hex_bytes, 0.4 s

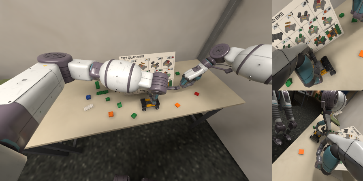R 347 478 428, 0 100 1, -99 0 -16, 0, tips 23 49 131, 30 67 135, 9 55 78. L 109 533 353, 3 98 -18, 15 -19 -97, 13, tips 24 -34 133, 26 -80 135, 9 -56 78. Base. Head 6 51. Camera 606, 0 77 63, 100 0 0

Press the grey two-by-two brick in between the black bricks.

800800800800800800FFF8178A87B380175D7A480080181A8017CD86C8047C983BFFF800800800800800800800800800800800800800800
